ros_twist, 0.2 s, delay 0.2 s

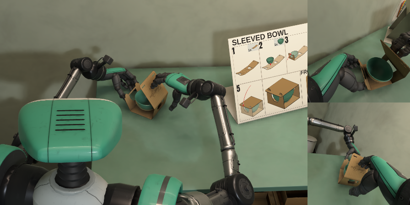R 658 -85 96, 15 45 -88, 49 74 46, 83, tips 15 -2 125, 21 96 125, 4 96 126, -13 97 122, -28 96 107. L 715 46 36, -18 -60 -78, -97 22 6, 59, tips 15 -10 124, 21 -84 125, 4 -84 125, -12 -85 122, -28 -87 109. Base. Camera -505 -328 1176, 71 17 -68, 23 -97 1

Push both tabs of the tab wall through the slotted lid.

right_twist: {linear: {x: 0.020, y: 0.062, z: -0.053}, angular: {x: 0.19, y: -0.09, z: 0.03}}
right_gripper: {position: 0.083}
right_thumb: {thumb_x: 0.000, thumb_y: 0.000, thumb_z: 0.000}
right_index: {index_x: 0.000, index_y: -0.001, index_z: 0.006}
right_middle: {middle_x: 0.000, middle_y: 0.000, middle_z: 0.000}
right_ring: {ring_x: 0.000, ring_y: 0.000, ring_z: 0.000}
right_little: {little_x: 0.000, little_y: 0.000, little_z: 0.000}
left_twist: {linear: {x: 0.000, y: 0.000, z: 0.000}, angular: {x: 0.00, y: 0.00, z: 0.00}}
left_gripper: {position: 0.059}
left_thumb: {thumb_x: 0.000, thumb_y: 0.000, thumb_z: 0.000}
left_index: {index_x: 0.000, index_y: 0.000, index_z: 0.000}
left_middle: {middle_x: 0.000, middle_y: 0.000, middle_z: 0.000}
left_ring: {ring_x: 0.000, ring_y: 0.000, ring_z: 0.000}
left_little: {little_x: 0.000, little_y: 0.000, little_z: 0.000}
cmd_vel: {linear: {x: 0.000, y: 0.000}, angular: {z: 0.00}}
